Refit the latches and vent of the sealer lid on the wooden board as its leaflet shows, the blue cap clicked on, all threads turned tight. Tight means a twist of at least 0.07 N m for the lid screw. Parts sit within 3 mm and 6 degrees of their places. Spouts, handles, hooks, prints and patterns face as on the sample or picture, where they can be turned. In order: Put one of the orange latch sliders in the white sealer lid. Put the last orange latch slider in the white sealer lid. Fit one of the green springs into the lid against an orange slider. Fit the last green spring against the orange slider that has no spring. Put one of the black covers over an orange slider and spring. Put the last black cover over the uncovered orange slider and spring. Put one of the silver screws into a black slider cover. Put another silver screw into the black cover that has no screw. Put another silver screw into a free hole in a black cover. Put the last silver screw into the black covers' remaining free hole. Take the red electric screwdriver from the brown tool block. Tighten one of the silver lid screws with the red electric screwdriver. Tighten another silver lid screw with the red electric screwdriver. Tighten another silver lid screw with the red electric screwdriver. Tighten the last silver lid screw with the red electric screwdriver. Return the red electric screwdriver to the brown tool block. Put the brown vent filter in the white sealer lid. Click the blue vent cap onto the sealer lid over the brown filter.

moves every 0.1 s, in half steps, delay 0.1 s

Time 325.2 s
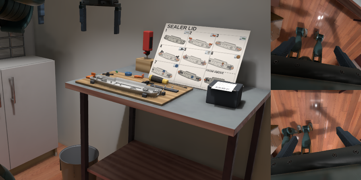C518 R469530494500600500594500465110e486470421 L400528520499600500593500464110e331486546

hold
B503499496
B510497487
B519494475
B529491463
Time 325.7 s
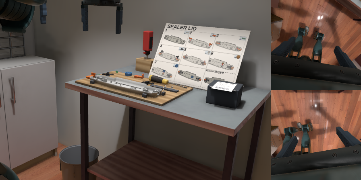C518 R473530493500600500592500462110e488470419 L405528522500600500592500460110e337486551

B537488451
B544486442
B549484434
B553482429
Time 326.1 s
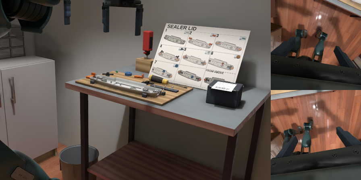C518 R493530488500600500584500446110e495470413 L431528528500600500584500445110e369486568

B556480425
B557480424
B555481425
B553482429
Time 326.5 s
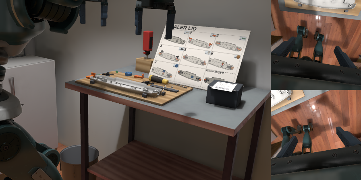C518 R518530476500600500570500428110e502470402 L467528529499600500569501428110e415486582

B549483434
B544485442
B537488451
B528491461
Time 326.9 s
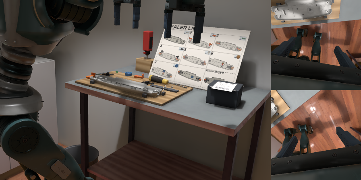C518 R536530462500600500556500417110e506470393 L495528524499600500555501416110e453486585

B519494473
B510497486
hold
hold
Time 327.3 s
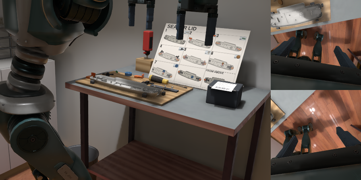C518 R540530457500600500551500414110e507470390 L502528521499600500550501414110e464486585

hold
hold
hold
L503514518500484500460
